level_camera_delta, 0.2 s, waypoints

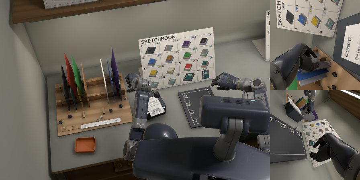R 378 1325 1096, -31 83 47, -86 -46 23, 9, tips 15 30 124, 15 64 126, 6 44 74, -10 40 66, -21 39 60. L -83 1320 1096, -55 82 13, -23 0 -97, 7, tips 15 -31 124, 15 -63 125, 6 -43 74, -10 -40 66, -21 -39 59. Base. Camera 1422, -3 77 63, 100 4 0

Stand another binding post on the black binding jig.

R500500500t500500500i500500500m500500500r500500500l500500500 L480511504500499501500t500500500i500500500m500500500r500500500l499500499 B500500500
